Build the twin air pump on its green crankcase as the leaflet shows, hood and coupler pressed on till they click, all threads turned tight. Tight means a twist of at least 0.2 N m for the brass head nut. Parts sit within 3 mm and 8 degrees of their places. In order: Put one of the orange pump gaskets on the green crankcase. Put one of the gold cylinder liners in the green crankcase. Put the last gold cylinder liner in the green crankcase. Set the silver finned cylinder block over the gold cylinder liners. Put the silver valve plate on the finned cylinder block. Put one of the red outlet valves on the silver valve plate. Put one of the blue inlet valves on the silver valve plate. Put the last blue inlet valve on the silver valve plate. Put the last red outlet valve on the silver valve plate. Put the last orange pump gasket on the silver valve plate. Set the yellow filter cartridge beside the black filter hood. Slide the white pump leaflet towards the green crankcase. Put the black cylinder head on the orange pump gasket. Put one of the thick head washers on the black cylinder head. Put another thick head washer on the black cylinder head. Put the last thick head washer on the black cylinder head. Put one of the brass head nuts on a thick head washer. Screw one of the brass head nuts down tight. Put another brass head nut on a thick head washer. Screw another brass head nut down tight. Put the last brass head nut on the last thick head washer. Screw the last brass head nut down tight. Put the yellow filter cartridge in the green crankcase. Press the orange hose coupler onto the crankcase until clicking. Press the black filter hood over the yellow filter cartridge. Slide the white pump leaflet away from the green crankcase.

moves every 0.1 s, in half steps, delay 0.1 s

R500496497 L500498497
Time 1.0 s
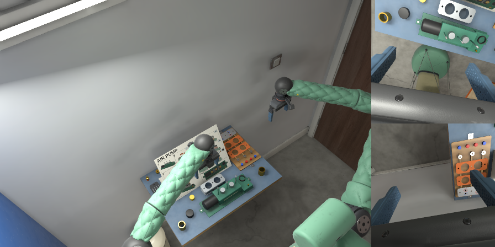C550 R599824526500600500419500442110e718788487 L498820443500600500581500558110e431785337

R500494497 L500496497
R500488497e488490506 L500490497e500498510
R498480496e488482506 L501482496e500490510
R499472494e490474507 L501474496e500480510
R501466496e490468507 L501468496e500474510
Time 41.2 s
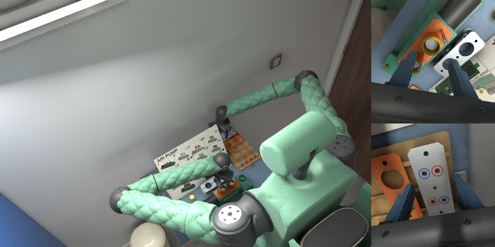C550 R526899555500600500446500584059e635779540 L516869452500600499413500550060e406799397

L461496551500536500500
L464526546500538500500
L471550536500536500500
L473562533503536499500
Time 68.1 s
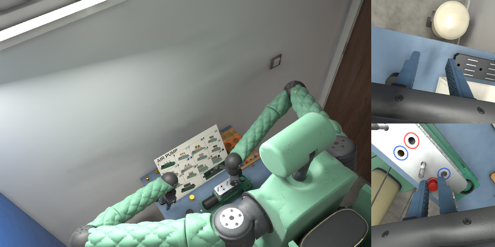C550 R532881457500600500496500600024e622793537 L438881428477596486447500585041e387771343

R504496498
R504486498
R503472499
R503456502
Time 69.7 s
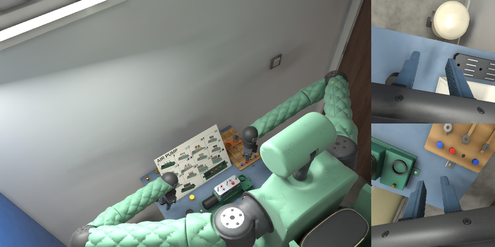C550 R558876494500600500538500593024e668777533 L438881428477596486447500585041e387771343

R554560570500528500500e546510478
R552562569500526500500e539510481
R547558563502524501500e528512483
R535552545502518501500e514514490
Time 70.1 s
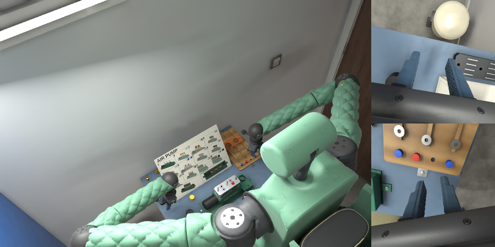C550 R569889510500600499555500583024e680779528 L438881428477596486447500585041e387771343

R523544530502512501500
R512532515500506500500
R503520502
R499508497
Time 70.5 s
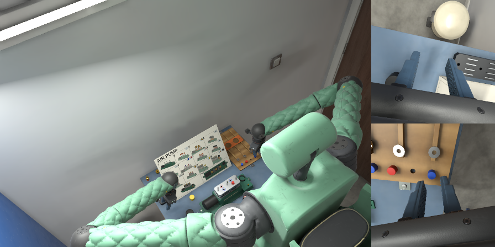C550 R574898515500600499561500579024e684781526 L438881428477596486447500585041e387771343

hold
hold
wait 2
R499498497
hold
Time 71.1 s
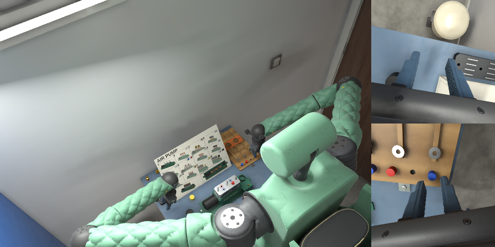C550 R574899515500600500561500579024e683782526 L438881428477596486447500585041e387771343

hold
R499496497
hold
hold
R500514500
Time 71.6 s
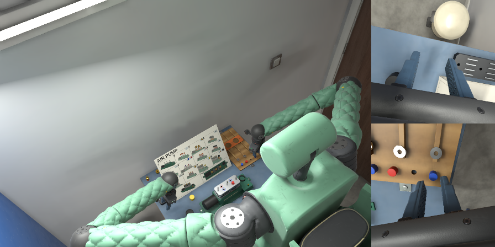C550 R573899515500600500561500579024e683782526 L438881428477596486447500585041e387771343

R500528500
R499528497
R499518497
R499516497
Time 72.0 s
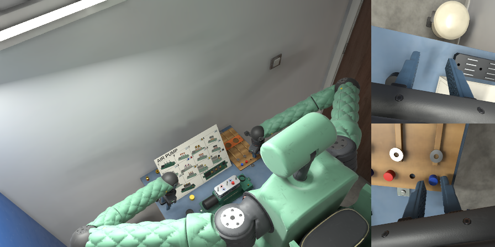C550 R573903515500600500561500579024e681784526 L438881428477596486447500585041e387771343

R501514498
hold
hold
R501498498501500498496
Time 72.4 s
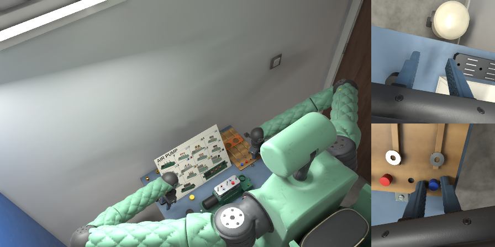C550 R573907515500600500561500579024e680786526 L438881428477596486447500585041e387771343

hold
R501498498500500500496
R501498498502500501496
hold
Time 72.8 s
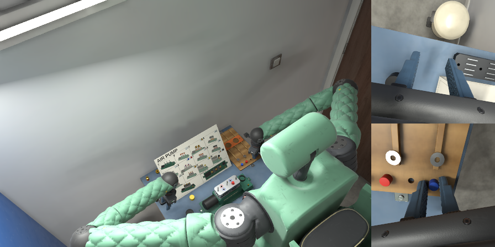C550 R573907515501600500561500579020e680786526 L438881428477596486447500585041e387771343

R502498497500500500496
hold
R501498498500500500496
hold
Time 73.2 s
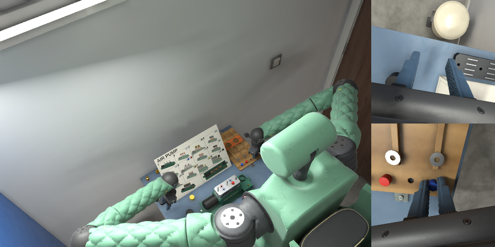C550 R573907515500600500561499579013e680786526 L438881428477596486447500585041e387771343

R501498498500500500496
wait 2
R501482498e494490506
R501468496e497486505
R493456488e496484507
R484454477
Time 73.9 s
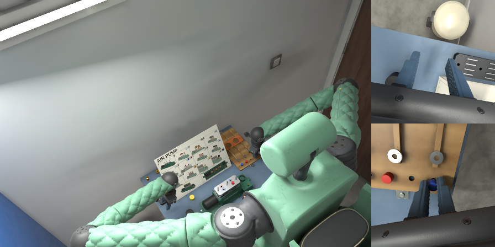C550 R573904515500600500561499579013e681784526 L438881428477596486447500585041e387771343

R469448460
R456444447
R449440437e452502521
R448438434e446498524
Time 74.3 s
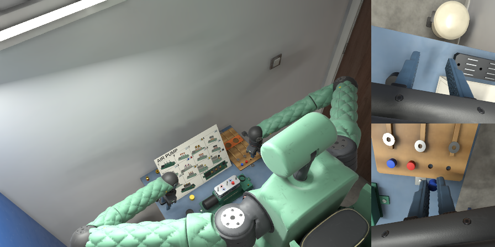C550 R567893508500600501561499579013e678783528 L438881428477596486447500585041e387771343

R446436433e440498525
R448438434e434502523
R446440430e428504524
R444446429e421506524
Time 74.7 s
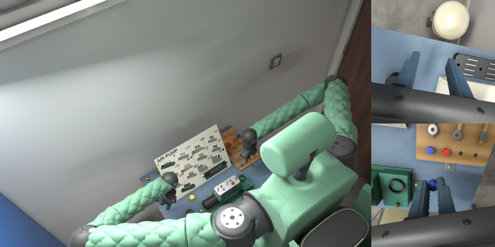C550 R555881494500600501561499579013e667782532 L438881428477596486447500585041e387771343

R443450428e413510521
R441452427e406512518
R440456424e400512517
R440462421e392512514
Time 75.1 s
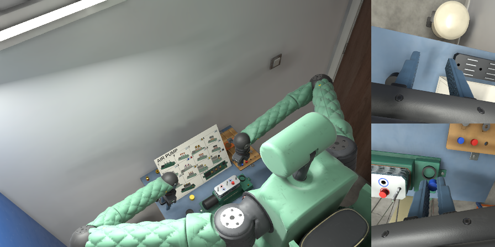C550 R543870479500600501561499579013e650784537 L438881428477596486447500585041e387771343

R438466420
R438470420
R438482420
R440498424e388530487
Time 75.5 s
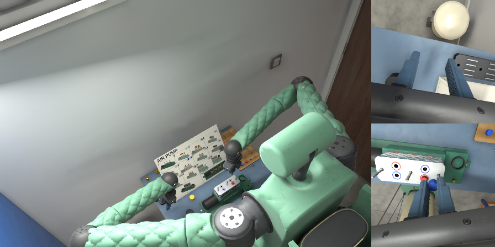C550 R530863463501600501561499579013e627788539 L438881428477596486447500585041e387771343

R455528438
R470554456
R487562477
R498554492
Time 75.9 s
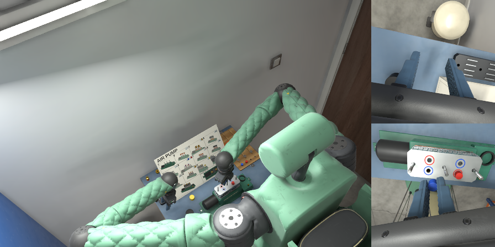C550 R519868449501600500561499579013e609796535 L438881428477596486447500585041e387771344

R503540499
R503526499e495508497
Re493498500
hold
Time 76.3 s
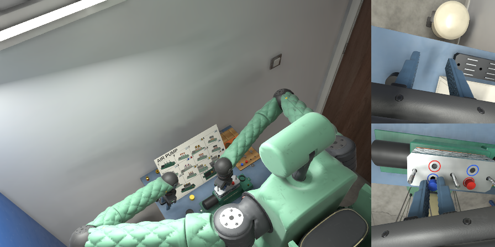C550 R518878448500600500561499579013e607801533 L438881428477596486447500585041e387771343

R503498499
hold
hold
hold
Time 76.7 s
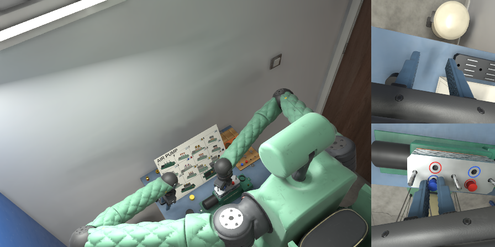C550 R518878448500600500561499579013e608801533 L438881428477596486447500585041e387771343

hold
R506498499
hold
hold
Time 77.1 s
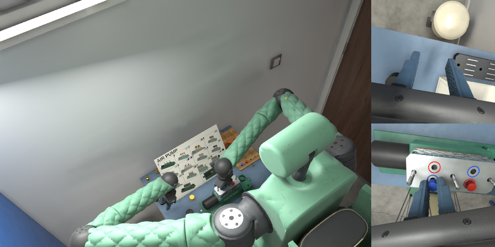C550 R519878449500600500561499579013e608801533 L438881428477596486447500585041e387771344

hold
R503502499
R501508498
R502510497
R503508499
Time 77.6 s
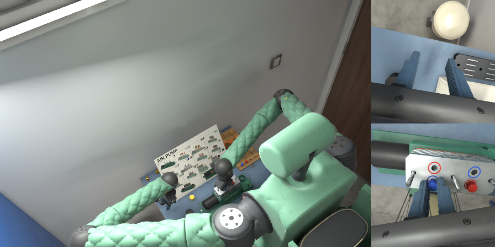C550 R519880448500600500561499579013e608802533 L438881428477596486447500585041e387771344

R503506499
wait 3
R503498499
R503500499
hold
R503500499500500500510
R503500499500500500508
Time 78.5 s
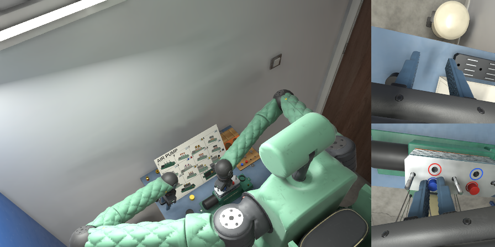C550 R519881448500600500561499579013e608803533 L438881428477596486447500585041e387771344

hold
hold
R503496499
R503486499
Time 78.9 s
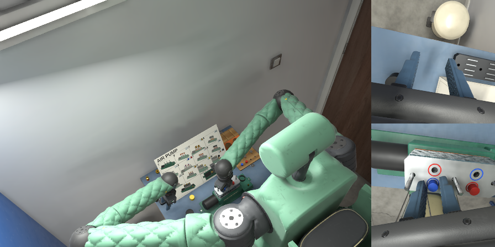C550 R519882448501600500561499579021e608803533 L438881428477596486447500585041e387771344

R503474499
R503458499
R506446502
R513436516500498500500
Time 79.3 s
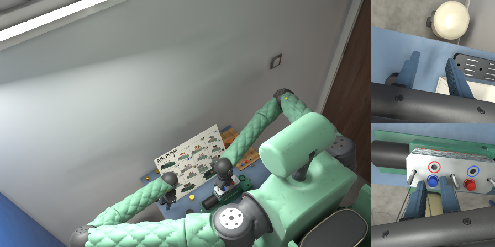C550 R519877449500600500561499579021e608801533 L438881428477596486447500585041e387771344

R525434534500494500500e533444522
R540454558500490500500
R549482574500488500503
R555508583500486500500
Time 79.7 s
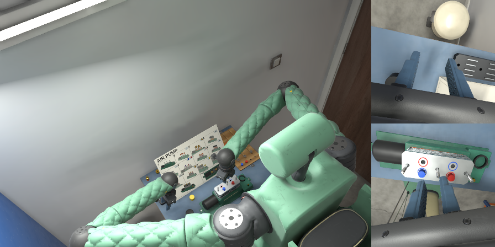C550 R523865456500600501558499581021e616791538 L438881428477596486447500585041e387772344

R554522582500486500500e592472504
R553536579500486500500e585476499
R550544577500486500500
R547552570500484500500
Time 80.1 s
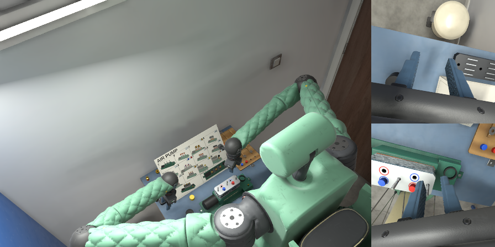C550 R534869473500600500550500587024e637785539 L438881428477596486447500585041e387771343

R545556569500486500500
R546562567500486500500
R545564566502486501500e546500490
R539560560502486501500e532500492
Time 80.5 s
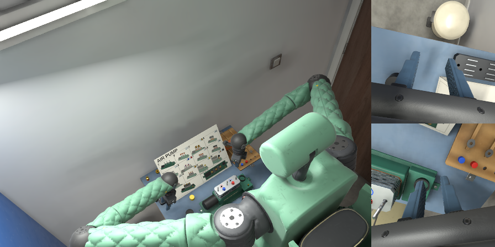C550 R544883490501600500539500592024e654784536 L438881428477596486447500585041e387771343

R535556555500488500500e526502493
R528550541500492500500
R518540524502494501500
R511532509
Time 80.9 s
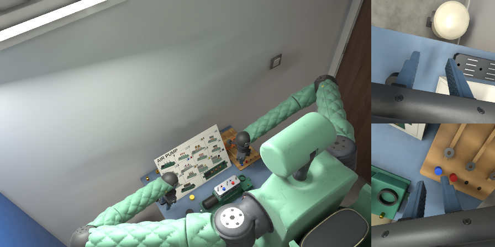C550 R550894500500600500532500595024e659785535 L438881428477596486447500585041e387771343

R503520502
hold
R501500498
hold
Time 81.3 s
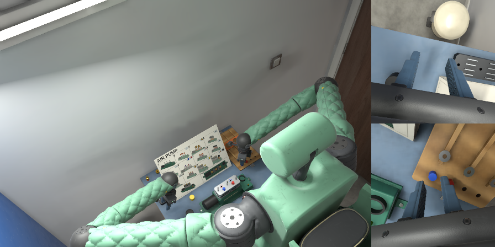C550 R551899501500600500531500595024e659787534 L438881428477596486447500585041e387771343

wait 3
R500498500
hold
R501498498
hold
hold
R501514498
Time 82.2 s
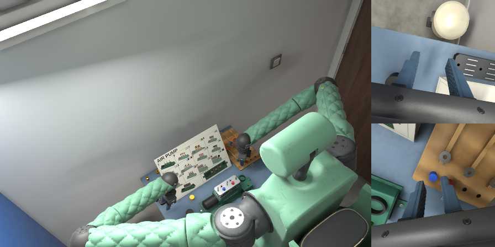C550 R551899501500600501531500595024e659787534 L438881428477596486447500585041e387771343

R501528498
R501528498
R500518500500500500500
R500516500e483506503
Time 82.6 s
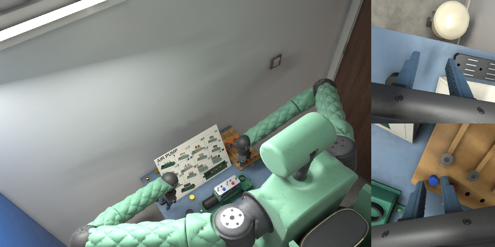C550 R551904501500600500531500595024e658790533 L438881428477596486447500585041e387771343

R503514499
R504506498
hold
hold
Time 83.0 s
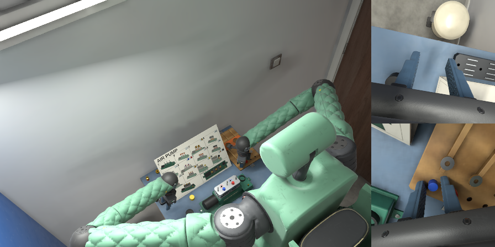C550 R551907501500600500531500595024e656791534 L438881428477596486447500585041e387771343

R501498498500500500496
hold
R501498498500500500496
R503498499500500500496
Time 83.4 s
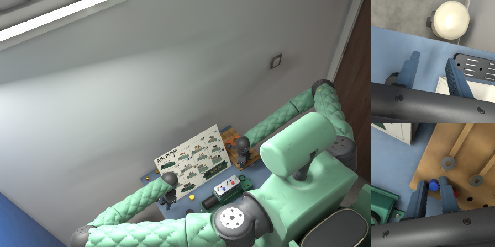C550 R551907501500600500531500595020e656791534 L438881428477596486447500585041e387771343

hold
R503498499500500500496
hold
R501498498500500500496
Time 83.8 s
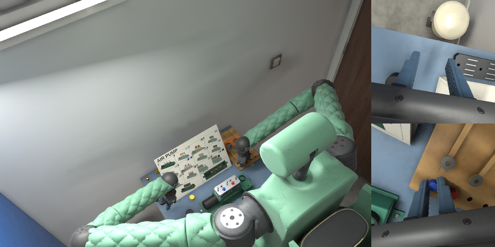C550 R551907501500600500531500595014e656791534 L438881428477596486447500585041e387771343

hold
R503498499500500500496
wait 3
R501484498
R501468498
R497452491500504500500
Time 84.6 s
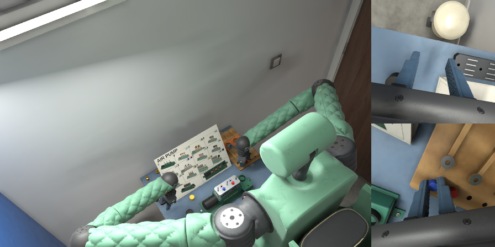C550 R551905501500600500531500595014e656790534 L438881428477596486447500585041e387771343

R492446480500510500500
R481432463500516500500e482484509
R476426450500522500500e469486510
R469418443500526500500
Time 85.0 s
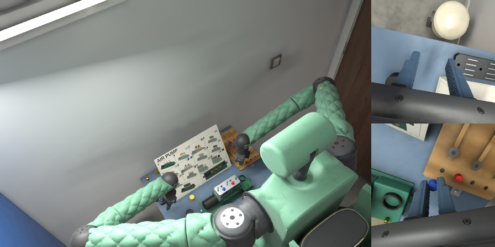C550 R547891494500600500541500591014e655786535 L438881428477596486447500585041e387771343

R466414439500526500500
R465416433500528500500
R464426428498528499500e439500512
R458436419498528499500e422506512
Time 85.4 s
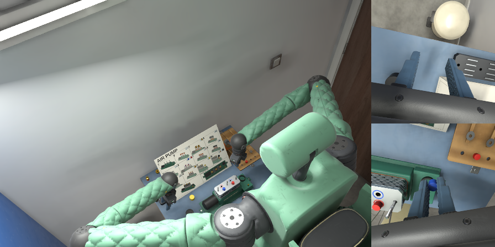C550 R539874481500600500559500581014e646786537 L438881428477596486447500585041e387771343

R456450415500528500500e409516506
R457482420500526500500
R463512429500522500500
R478538454500512500500
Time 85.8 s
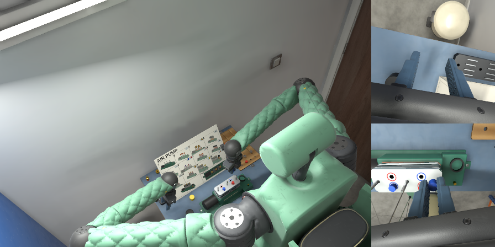C550 R531869466501600500571499570014e633789538 L438881428477596486447500585041e387771343

R493546478499504502500
R502542494499502502500
R504528501
R504512501
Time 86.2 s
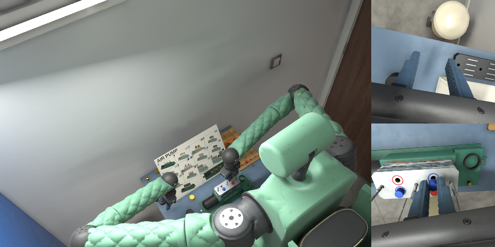C550 R529877462501600500574500567014e627798535 L438881428477596486447500585041e387771344

hold
R501498498
hold
R503498499
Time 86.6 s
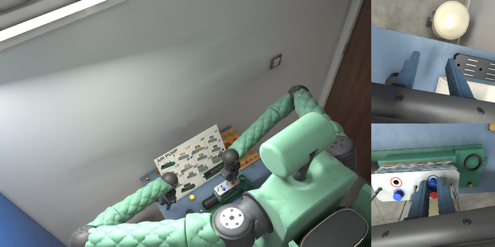C550 R528878461501600500574500567014e627799535 L438881428477596486447500585041e387771343

R504504498e494496501
R504508498
R503510499
R503508499
